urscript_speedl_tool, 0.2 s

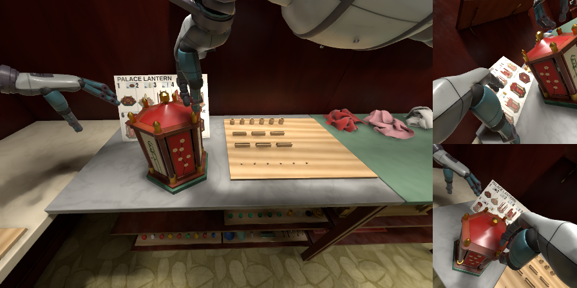R -57 142 346, -3 100 1, -37 -2 93, 16, tips 21 39 153, 35 74 154, 8 77 154. L -408 227 449, 24 94 26, -65 35 -68, 119, tips 22 14 152, 30 -130 154, 6 -130 154. Base. Head -1 39. Camera 432, 0 63 78, 100 0 0

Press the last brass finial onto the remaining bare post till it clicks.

speedl(in_tool([-0.126, -0.031, -0.130, 0.00, 0.00, 0.00]), a=5) # right
rq_move(186) # right
set_thumb([0.000, -0.033, 0.000]) # right
set_index([-0.001, 0.030, 0.000]) # right
set_middle([0.000, 0.033, -0.001]) # right
speedl(in_tool([0.000, 0.000, 0.000, 0.00, 0.00, 0.00]), a=5) # left
rq_move(0) # left
set_thumb([0.000, 0.000, 0.000]) # left
set_index([0.000, 0.000, 0.000]) # left
set_middle([0.000, 0.000, 0.000]) # left
set_base([0.000, 0.000, 0.00])
set_head([0.00, 0.00])
